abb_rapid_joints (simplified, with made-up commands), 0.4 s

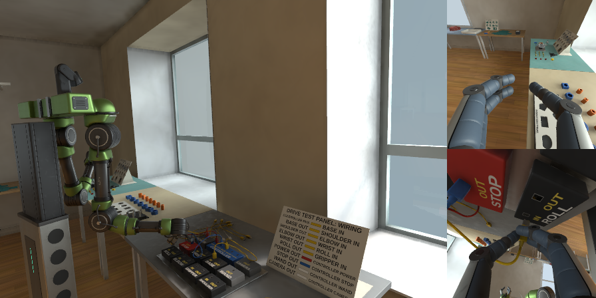R joints 50 -11 97 68 -86 130, 376 -295 83, 14 67 -73, -96 -8 -26, 1, tips 0 -11 145, 12 0 142, -12 14 146. L joints 39 7 126 1 -62 100, 466 638 423, 15 92 -35, 98 -19 -8, 24, tips 0 21 145, 12 -19 146, -12 -20 147. Torso joints 751. Base. Camera -547 -1362 719, 79 60 -11, 60 -80 -5
T_ROB_R: MoveAbsJ [49.7,-11.3,96.9,67.6,-86.2,130.3], v10, fine, tool0;
T_ROB_R: g_MoveTo 0.7;
T_ROB_R: Set_thumb [0.0,-10.7,144.7];
T_ROB_R: Set_index [11.5,0.0,141.7];
T_ROB_R: Set_middle [-11.5,14.2,146.4];
T_ROB_L: MoveAbsJ [38.6,7.3,126.3,0.6,-62.2,99.8], v10, fine, tool0;
T_ROB_L: g_MoveTo 24.2;
T_ROB_L: Set_thumb [0.0,21.4,145.2];
T_ROB_L: Set_index [11.5,-19.4,146.2];
T_ROB_L: Set_middle [-11.5,-20.3,146.9];
Set_torso [751.2];
Set_base [0.0,0.0,0.0];

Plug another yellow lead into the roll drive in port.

T_ROB_R: MoveAbsJ [49.5,-11.4,97.1,67.5,-86.0,130.5], v10, fine, tool0;
T_ROB_R: g_MoveTo 0.3;
T_ROB_R: Set_thumb [0.0,-2.7,141.7];
T_ROB_R: Set_index [11.5,2.8,143.2];
T_ROB_R: Set_middle [-11.5,-3.4,139.4];
Set_base [-0.1,0.1,0.0];
